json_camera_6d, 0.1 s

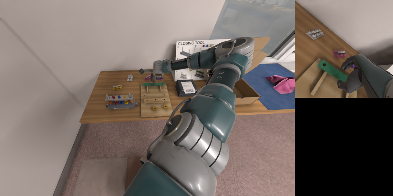R 49 -125 779, 2 63 77, -5 -77 63, 37, tips 15 21 124, 24 73 126, 7 73 126, -10 40 66, -22 40 59. Base. Head -54 50. Camera 570, -2 -63 -77
{"arm": {"position": [0.049, -0.125, 0.779], "rotation": [-0.998, 0.054, -0.017, -0.053, -0.772, 0.633], "gripper": 0.037, "thumb": [0.015, 0.021, 0.124], "index": [0.024, 0.073, 0.126], "middle": [0.007, 0.073, 0.126], "ring": [-0.010, 0.040, 0.066], "little": [-0.022, 0.040, 0.059]}, "base": [0.000, 0.000, 0.000], "head": [-0.935, 0.873]}

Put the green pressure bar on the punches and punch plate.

{"arm": {"position": [0.049, -0.117, 0.787], "rotation": [-0.998, 0.053, -0.017, -0.052, -0.773, 0.633], "gripper": 0.037, "thumb": [0.015, 0.021, 0.124], "index": [0.024, 0.073, 0.126], "middle": [0.007, 0.073, 0.126], "ring": [-0.010, 0.040, 0.065], "little": [-0.021, 0.040, 0.059]}, "base": [0.000, 0.000, 0.000], "head": [-0.935, 0.873]}
